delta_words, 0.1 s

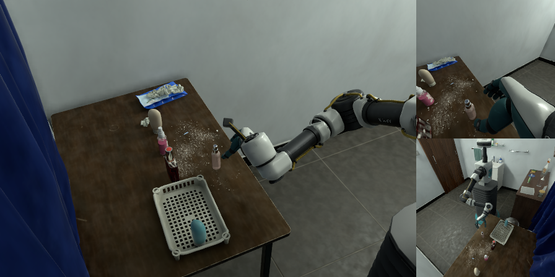R 25 864 881, -55 79 28, 46 0 89, 60, tips 15 9 124, 21 85 126, 4 84 125, -12 85 122, -28 87 109. Camera 989, -4 68 73, 100 5 0

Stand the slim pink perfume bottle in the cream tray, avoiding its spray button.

R left 4 down 5 away 2t500500500i500500500m500500500r500500500l500501501
